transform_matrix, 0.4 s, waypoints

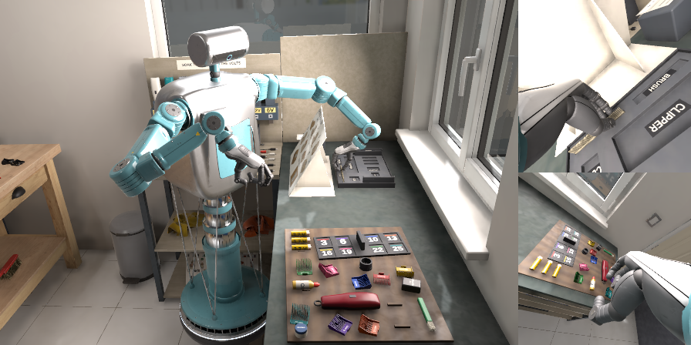R 440 -270 289, 0 0 -100, 97 26 0, 25, tips 16 19 107, 16 75 107, 6 44 74. L 351 461 36, -9 -2 -100, 86 50 -9, 7, tips 15 -35 124, 21 -57 125, 4 -58 125. Base. Camera 1165 -1125 878, -57 70 -44, 79 61 -5
right matrix: -0.261 0.965 0.002 0.440 0.965 0.261 -0.002 -0.270 -0.002 0.002 -1.000 0.289; gripper: 0.025; thumb: 0.016 0.019 0.107; index: 0.016 0.075 0.107; middle: 0.006 0.044 0.074
left matrix: -0.503 0.859 -0.093 0.351 0.864 0.504 -0.015 0.461 0.034 -0.088 -0.996 0.036; gripper: 0.007; thumb: 0.015 -0.035 0.124; index: 0.021 -0.057 0.125; middle: 0.004 -0.058 0.125
base: 0.000 0.000 0.000

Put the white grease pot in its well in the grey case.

right matrix: -0.184 0.983 0.002 0.451 0.983 0.184 -0.002 -0.281 -0.002 0.002 -1.000 0.271; gripper: 0.026; thumb: 0.017 0.019 0.107; index: 0.016 0.075 0.108; middle: 0.006 0.043 0.073
left matrix: -0.498 0.863 -0.086 0.352 0.867 0.498 -0.020 0.459 0.025 -0.085 -0.996 0.059; gripper: 0.008; thumb: 0.015 -0.036 0.124; index: 0.021 -0.058 0.125
